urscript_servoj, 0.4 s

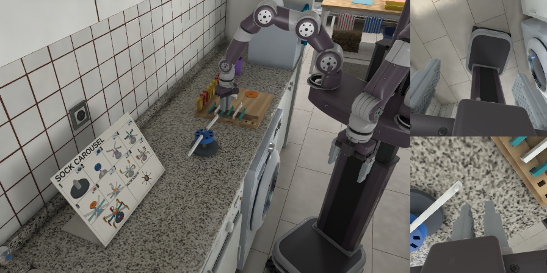R joints 54 41 26 87 1 25 35, 302 -524 138, 0 0 -100, -100 1 0, 17. L joints -6 14 17 117 0 32 6, 383 156 280, 0 0 -100, 0 -100 0, 94. Torso joints 919. Base. Camera 1200 506 971, -48 -64 -59, -80 60 0
servoj([0.9500, 0.7173, 0.4525, 1.5270, 0.0156, 0.4435, 0.6152]) # right
rq_move(210) # right
servoj([-0.0983, 0.2406, 0.3043, 2.0344, 0.0008, 0.5626, 0.0973]) # left
rq_move(0) # left
set_torso([0.919])
set_base([0.000, 0.000, 0.0000])

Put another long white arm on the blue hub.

servoj([1.1317, 0.7292, 0.4883, 1.5421, 0.0012, 0.3823, 1.2016]) # right
servoj([-0.0995, 0.2418, 0.3039, 2.0329, -0.0006, 0.5632, 0.0998]) # left
set_base([0.000, 0.000, 0.0002])
